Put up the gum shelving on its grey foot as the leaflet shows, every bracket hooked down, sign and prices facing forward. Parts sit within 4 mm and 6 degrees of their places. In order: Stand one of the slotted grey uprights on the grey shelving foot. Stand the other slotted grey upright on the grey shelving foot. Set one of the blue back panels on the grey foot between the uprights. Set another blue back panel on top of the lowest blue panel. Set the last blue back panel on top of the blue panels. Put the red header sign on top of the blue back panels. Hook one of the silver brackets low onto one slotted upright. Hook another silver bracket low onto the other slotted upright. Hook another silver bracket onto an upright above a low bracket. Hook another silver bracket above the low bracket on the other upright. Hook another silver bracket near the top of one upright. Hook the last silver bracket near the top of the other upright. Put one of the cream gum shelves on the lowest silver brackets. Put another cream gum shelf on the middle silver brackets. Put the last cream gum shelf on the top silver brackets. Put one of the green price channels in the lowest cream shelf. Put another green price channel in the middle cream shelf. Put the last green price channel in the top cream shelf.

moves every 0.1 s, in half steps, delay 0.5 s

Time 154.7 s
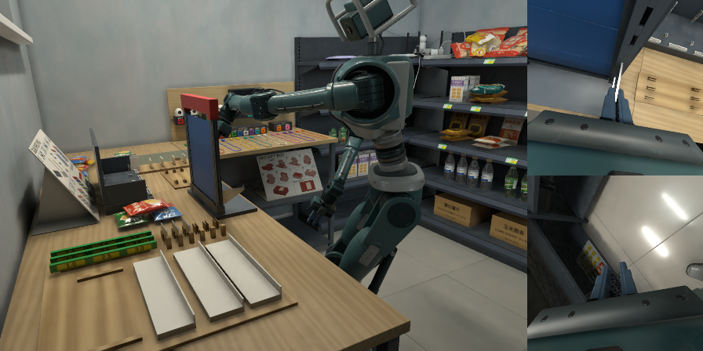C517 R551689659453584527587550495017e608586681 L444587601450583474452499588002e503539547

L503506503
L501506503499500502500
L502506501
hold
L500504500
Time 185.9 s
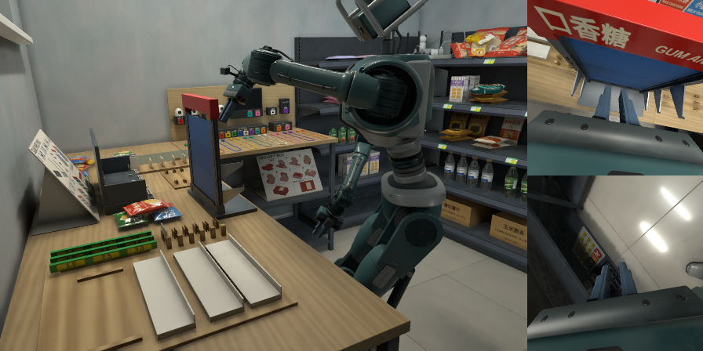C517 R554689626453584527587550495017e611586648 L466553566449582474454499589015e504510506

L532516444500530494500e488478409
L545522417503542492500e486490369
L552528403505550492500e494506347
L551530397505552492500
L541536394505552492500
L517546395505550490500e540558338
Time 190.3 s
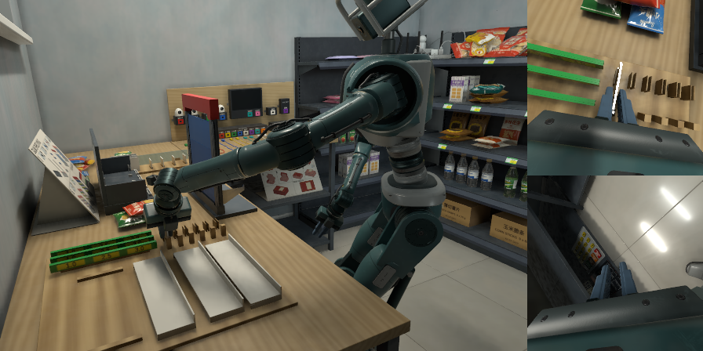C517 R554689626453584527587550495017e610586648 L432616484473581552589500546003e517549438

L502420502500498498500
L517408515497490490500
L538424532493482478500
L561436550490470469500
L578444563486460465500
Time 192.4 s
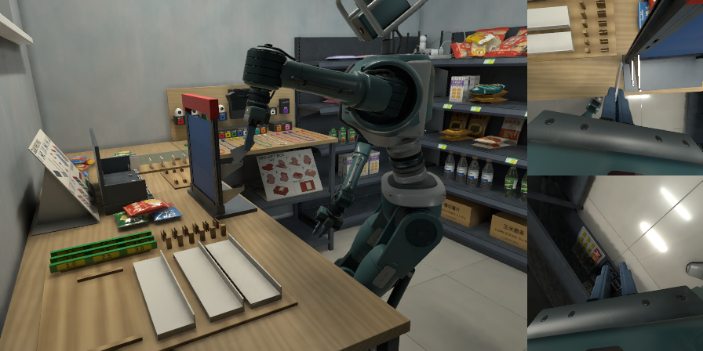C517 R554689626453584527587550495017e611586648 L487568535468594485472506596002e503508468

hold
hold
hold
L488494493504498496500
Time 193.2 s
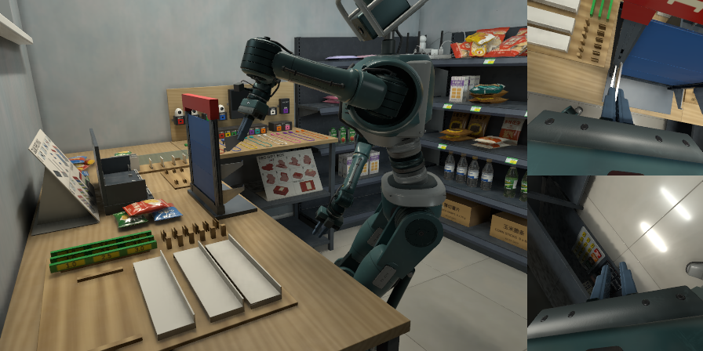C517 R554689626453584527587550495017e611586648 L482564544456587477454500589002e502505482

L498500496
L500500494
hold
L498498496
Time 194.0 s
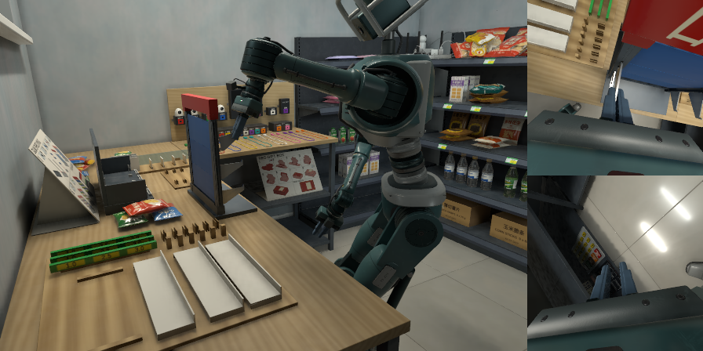C517 R554689626453584527587550495017e611586648 L478563541459589482453496588002e502506476

L498496500
L498500500496500504500
L496504500494500508500
L498506500493500510500
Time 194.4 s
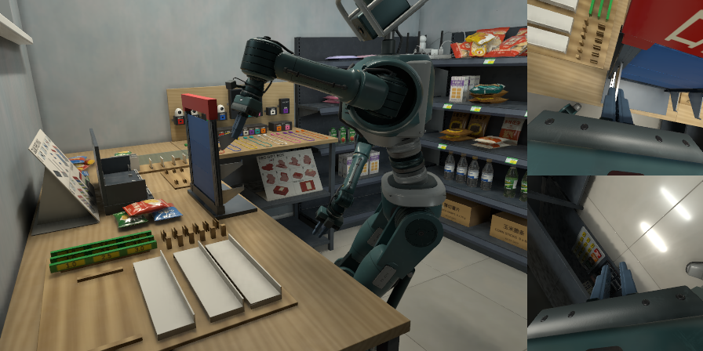C517 R554689626453584527587550495017e611586648 L477561540458589482453496588002e503505476

L498508500493500510500
L498508500494500508500
L498506500494500506500
L500504500
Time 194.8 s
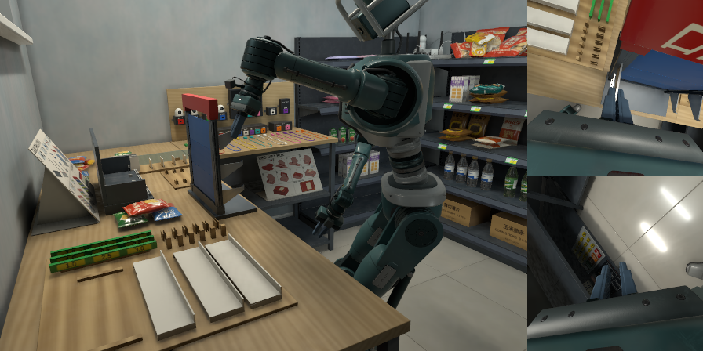C517 R554689626453584527587550495017e611586648 L477562540457588480453497588002e503505476

hold
hold
hold
L496500498
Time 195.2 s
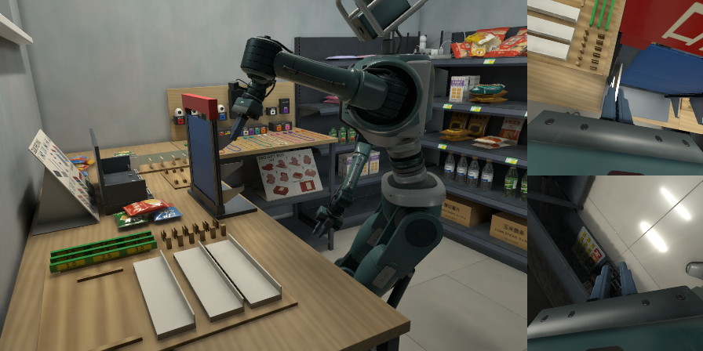C517 R554689626453584527587550495017e611586648 L476563540451584475453499588002e502505479

L494500498
L494500498
L498502498
L498504498
L498506498
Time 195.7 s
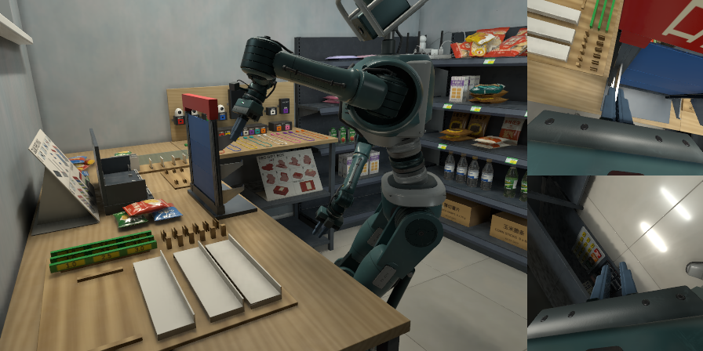C517 R554689626453584527587550495017e611586648 L476563540451584475453499588002e502505480

L498506500500500502500
L498506500
hold
L498502498498500502500
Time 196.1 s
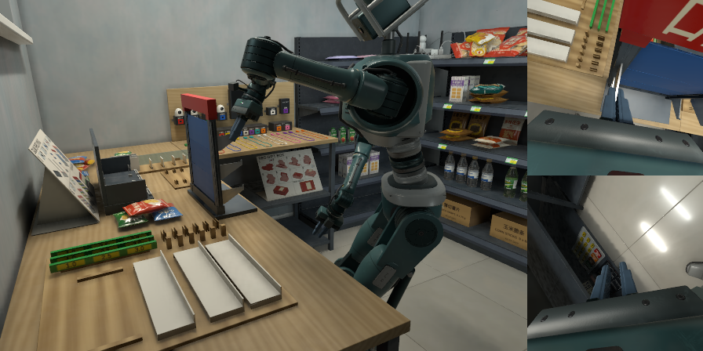C517 R554689626453584527587550495017e611586649 L476564540451584475453499588002e502505479

hold
hold
hold
L502504500
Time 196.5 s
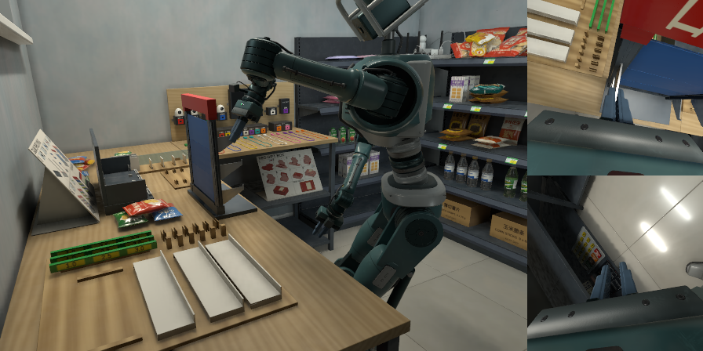C517 R554689626453584527587550495017e611586648 L475564540450583475453499588002e502506480

L504506502
L504506502500500502500
L504508502
L502508502500500500500
hold
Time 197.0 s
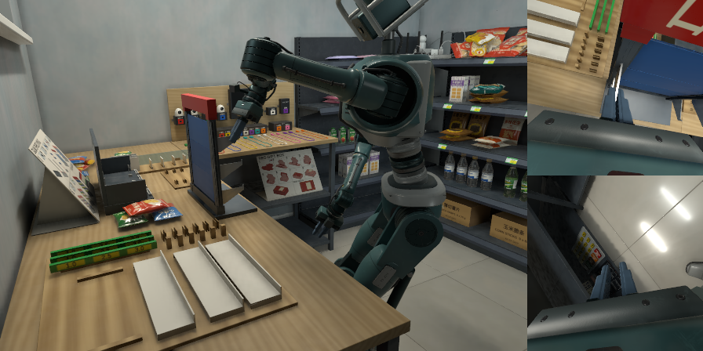C517 R554689626453584527587550495017e611586648 L475565540450583474453499588002e502506480

hold
hold
L500506500500500498513
hold
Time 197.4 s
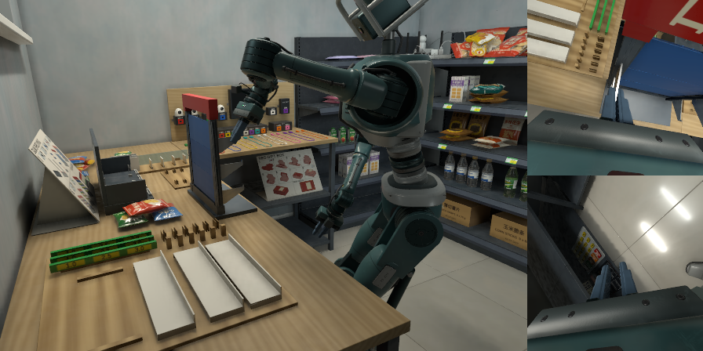C517 R554689626453584527587550495017e611586648 L476565540448582474453498588002e502506481

hold
hold
hold
hold
L512480507
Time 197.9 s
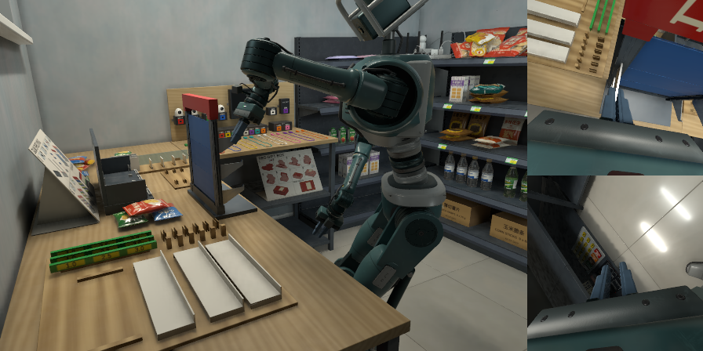C517 R554689626453584527587550495017e611586648 L476566540448581473453499588004e502506481

L523460514
L529452516e511468513
L527456512500502498500e516460507
L521458491501514492500e514468473
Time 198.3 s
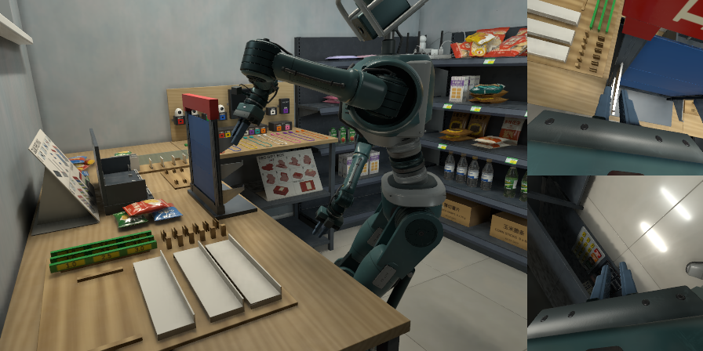C517 R554689626453584527587550495017e611586648 L476566540449582474453499588015e502506481

L514464467503528484500e512484431
L500492438503542478500
L491522419504552474500
L488548411504556472500
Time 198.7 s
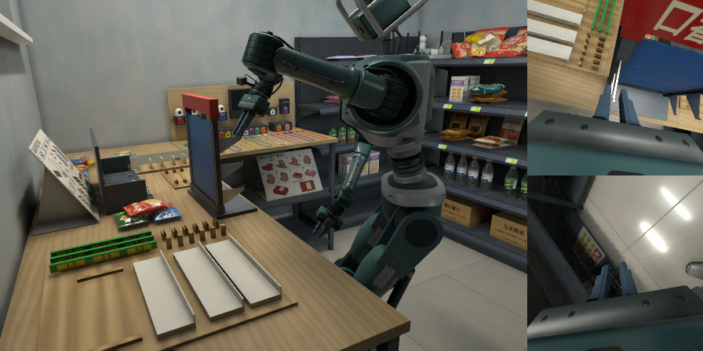C517 R554689626453584527587550495017e611586649 L481559543449582474453499588015e503502483

L488562409506558474500
L492574407505558478500
L494580405505556482500
L498582406505554486500
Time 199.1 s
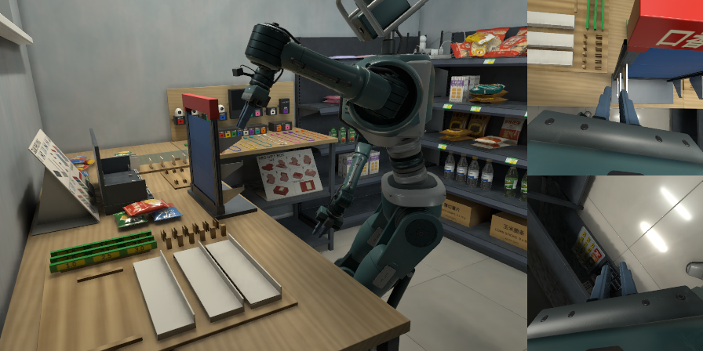C517 R554689626453584527587550495017e611586648 L483554534454588487476502597015e506499470

L500582406505554490500
L504582406504552494500
L506582404504550498500
L510580404502548500500
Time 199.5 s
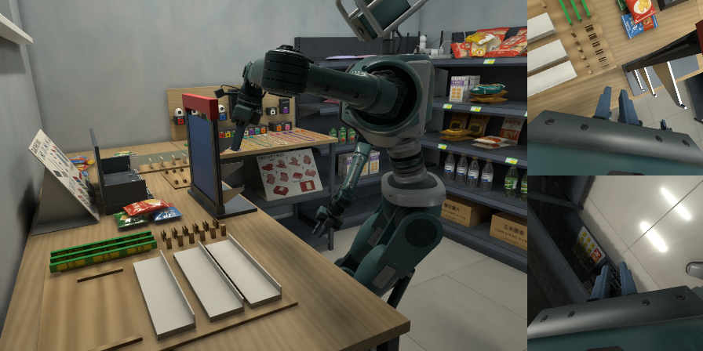C517 R554689626453584527587550495017e611586649 L480568514469595507518499598015e514513440

L512578405500546504500
L514580403500546506500
L516576403499546508500
L517564415497540508500
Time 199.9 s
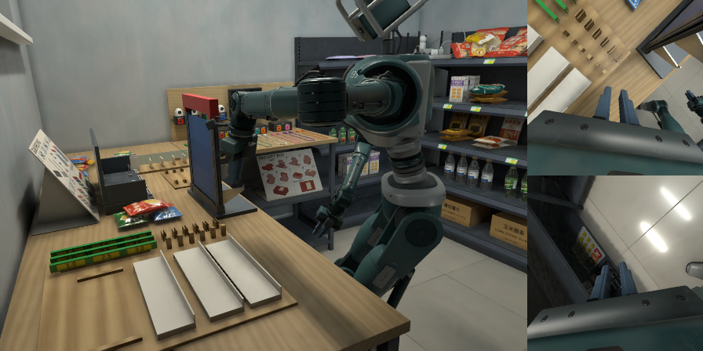C517 R554689626453584527587550495017e611586649 L480586494480596520554494584015e530525422

L514550433495530508500
L508530462498518504500
L503510486
hold
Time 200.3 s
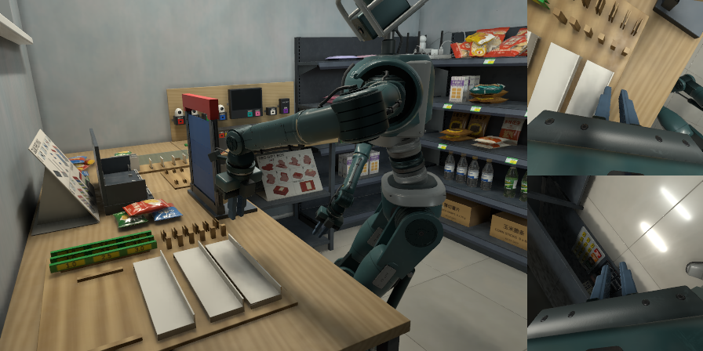C517 R554689626453584527587550495017e611586649 L482603473485595526579495561015e545531413

L498498502
L498500504
L502512506500500502500
L507526508502498502500
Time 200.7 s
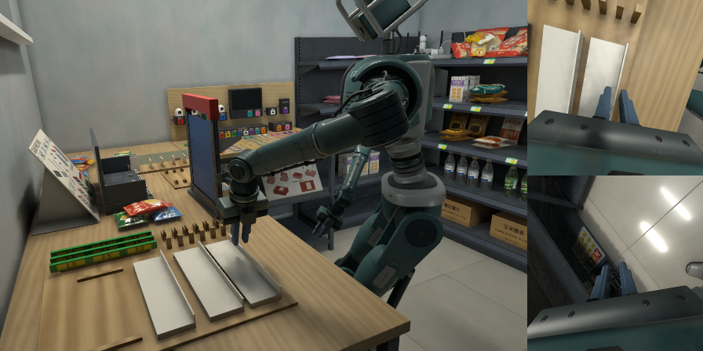C517 R554689626453584527587550495017e611586649 L484612461486595528589499546015e552532410

L505534508
L502532504
L500520500
hold
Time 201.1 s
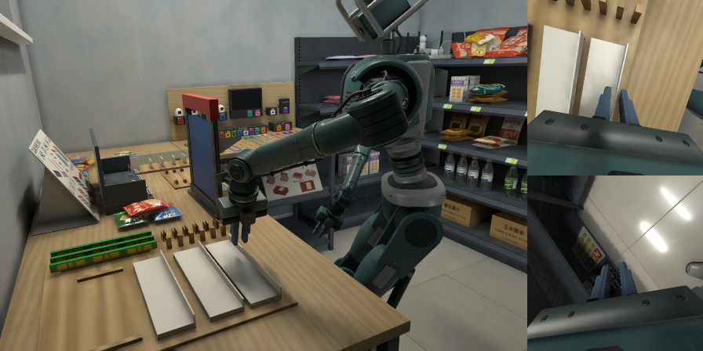C517 R554689626453584527587550495017e611586648 L484613461486595528589500546015e552532410

hold
L500500500500500500485
hold
hold
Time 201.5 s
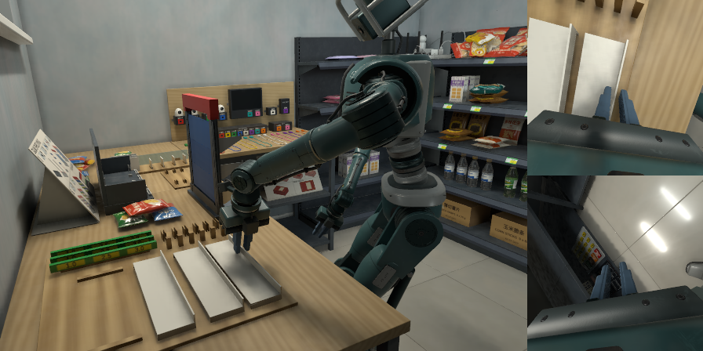C517 R554689626453584527587550495017e611586648 L485619463485595528589500546015e550533411

hold
hold
hold
L500470500
L500440500
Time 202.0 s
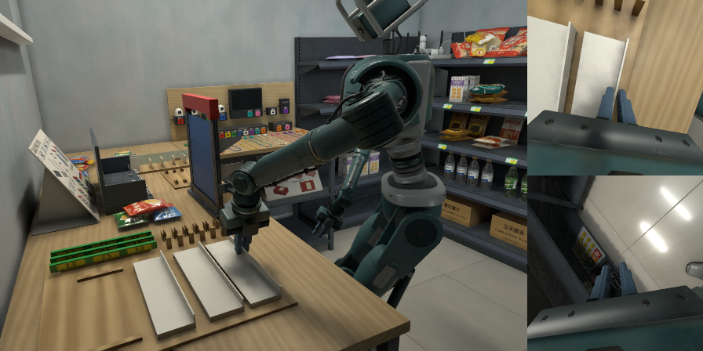C517 R554689626453584527587550495017e611586648 L485619462485595528589500546003e550533411

L498422500498502502500
L496422500496504504500
L498436500498502500500
L502460502502498498500
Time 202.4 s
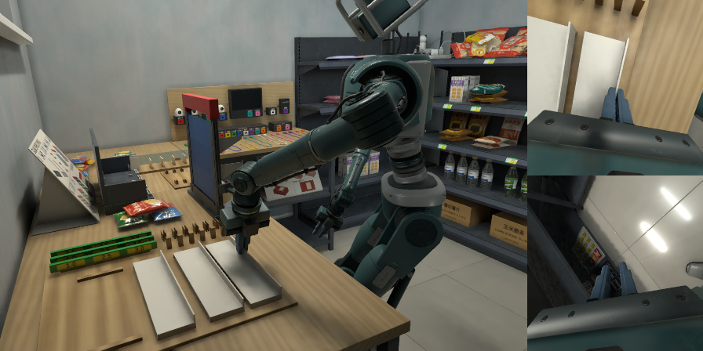C517 R554689626453584527587550495017e611586649 L485617462485595528589500546002e551532411

L502480502
hold
hold
hold
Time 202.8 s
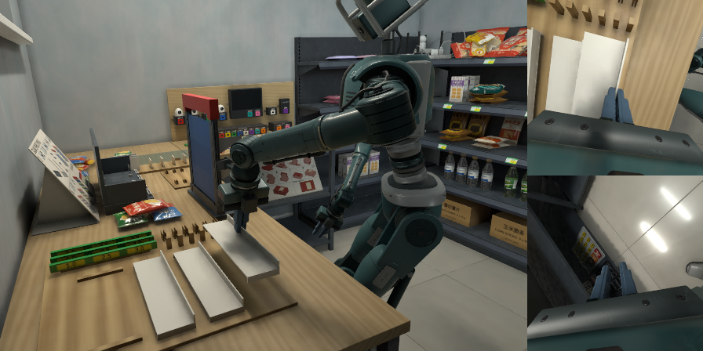C517 R554689626453584527587550495017e611586649 L485602462484595527589502545002e555531409

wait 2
L500500498
hold
L500500500
hold
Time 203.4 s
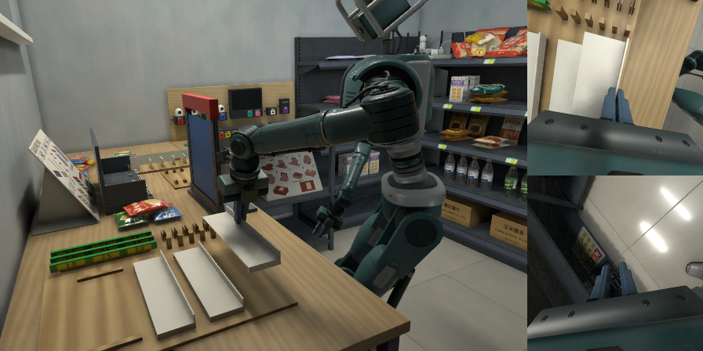C517 R554689626453584527587550495017e611586648 L485599462485595528589501546002e556531409

L500500500
hold
B501497502
B503491506
B506485511
B508480515
B510475518
B511471521
B512468524
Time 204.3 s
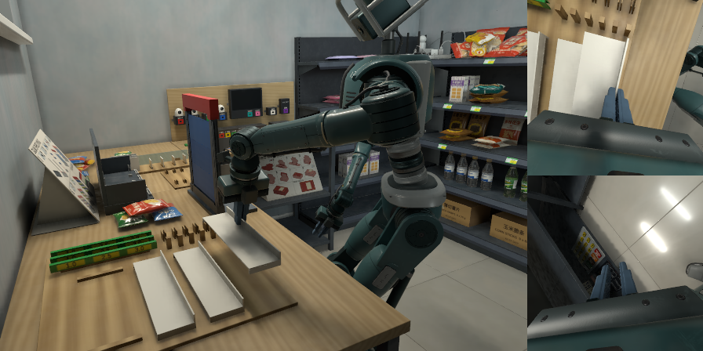C517 R554689627453584527587550495017e610586649 L485599463485595528589500546002e557531409

B513466525
B514464526
B514465526
B513466526
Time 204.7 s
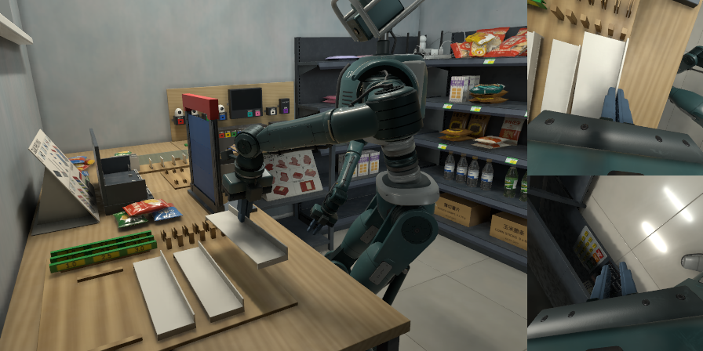C517 R548689634452584524587550499017e604586658 L487599467483595528586500551002e561531416

B512468524
B511471522
B510475518
B508479515
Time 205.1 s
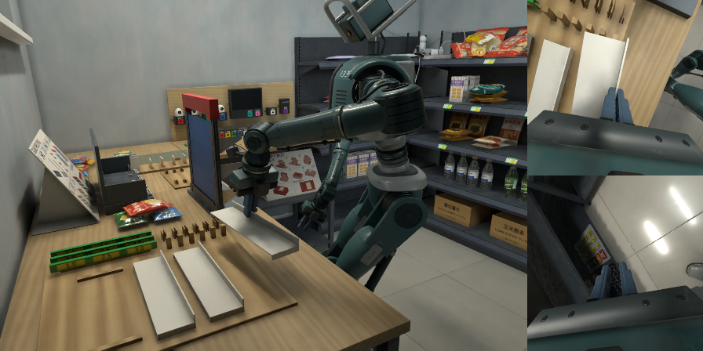C517 R538689646450584521587550506017e593586673 L490599475481595526582501557002e567531429

B505485511
B503491507
hold
hold
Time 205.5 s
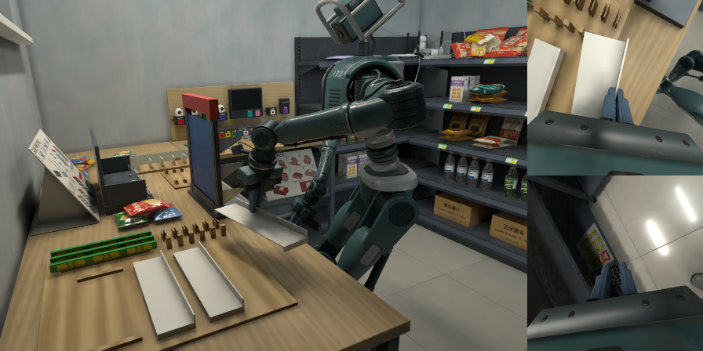C517 R528690656449584517586550512017e578586689 L493599482479595524578501563002e574531444

hold
hold
hold
L519498533500504494500
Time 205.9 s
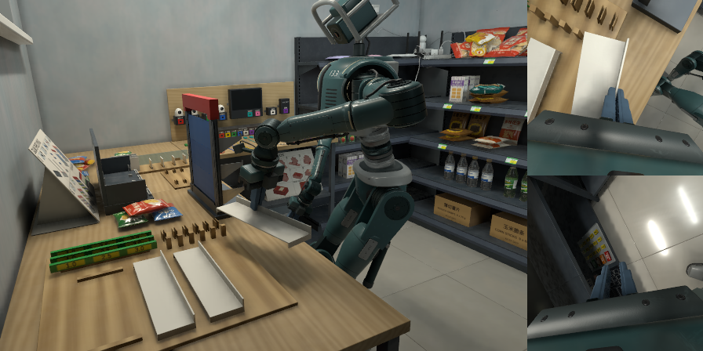C517 R524689660448584515586550514017e574586694 L494599484479595524576501565002e575531448

L538498570502508486500
L551498596501512482500
L557498609500516479500
L562498614500518479500
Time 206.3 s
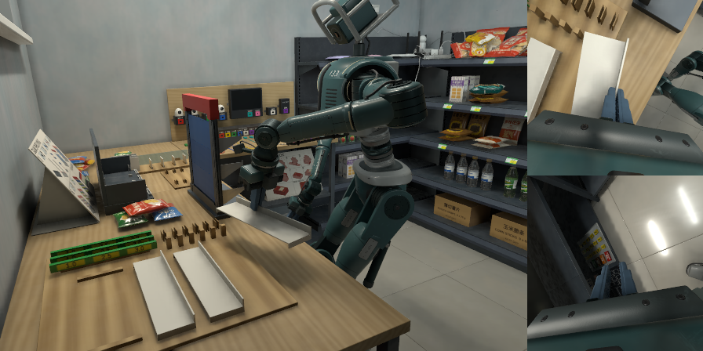C517 R524689659448584516586550514017e574586693 L494599484479595524576501565002e575531448

L559496618502518480500
L550494619501518484500
L539494622500516485500e394502527
L520496623500514492500e381502542
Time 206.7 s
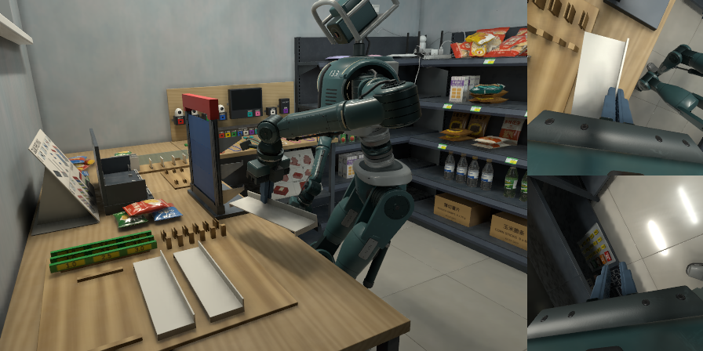C517 R524689659448584516586550514017e574586694 L502599500490596526580492560002e572531448

L501496623503510497500e375504561
L481496626504506501500e378508572
L463496623504502507500e387508585
L450498619503498509500e400508591
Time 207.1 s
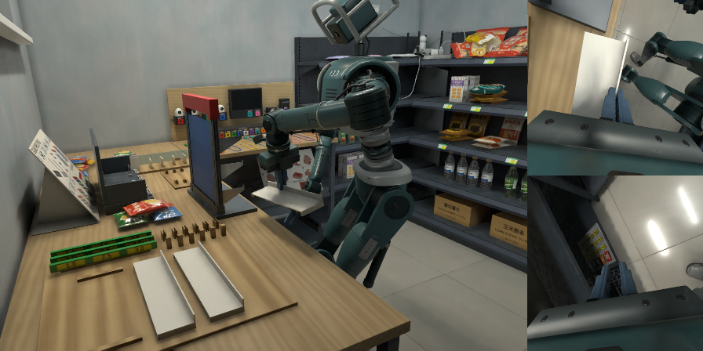C517 R524689659448584516586550514017e574586694 L514598525507596526585481549002e558532451

L439498615503496511500e410502598
L428498610502494513500
L419498603502492515500
L409498596498492520500
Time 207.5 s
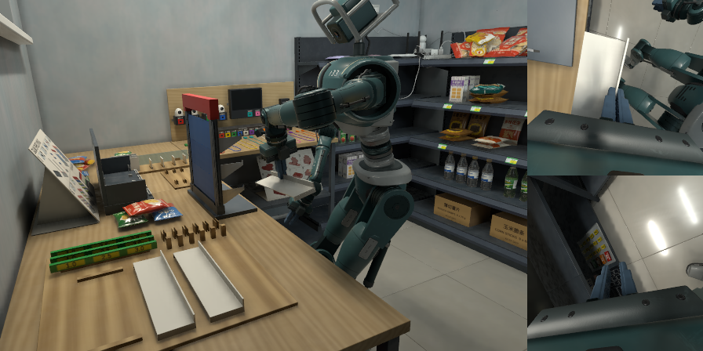C517 R524689659448584516586550514017e574585693 L513598555510596527588479543002e526534468

L403498588497496524500
L408496571495500524500
L423496548496500522500
L454496522495500515500
